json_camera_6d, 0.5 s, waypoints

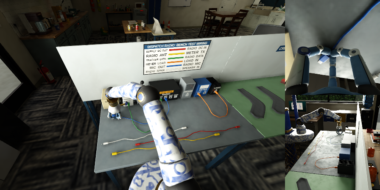R -198 173 882, -1 74 67, -6 67 -74, 3, tips 0 -14 133, 1 2 133, -10 7 132. Base. Head -10 42. Camera 721, 0 -74 -67
{"arm": {"position": [-0.198, 0.173, 0.882], "rotation": [0.998, 0.046, -0.037, -0.058, 0.666, -0.744], "gripper": 0.003, "thumb": [0.000, -0.014, 0.133], "index": [0.001, 0.002, 0.133], "middle": [-0.010, 0.007, 0.132]}, "base": [0.000, 0.000, 0.000], "head": [-0.173, 0.734]}

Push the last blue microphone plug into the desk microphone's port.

{"arm": {"position": [-0.166, 0.121, 0.844], "rotation": [0.975, 0.168, -0.146, -0.222, 0.668, -0.710], "gripper": 0.000, "thumb": [0.000, -0.010, 0.130], "index": [-0.003, -0.001, 0.129], "middle": [-0.007, 0.004, 0.129]}, "base": [0.000, 0.000, 0.000], "head": [-0.173, 0.734]}
